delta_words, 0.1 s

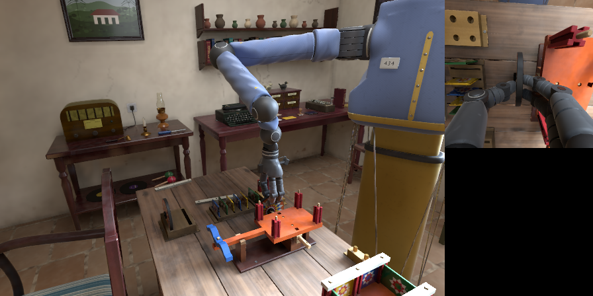R 163 547 893, 0 100 -2, 39 -2 -92, 6, tips 0 -14 176, 15 14 178, -15 14 177. Base. Camera 676, -1 34 94, 100 4 0

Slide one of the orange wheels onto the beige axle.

R right 1 up 1 near 3 close 6t500518492i500486494m500486494 B500500500
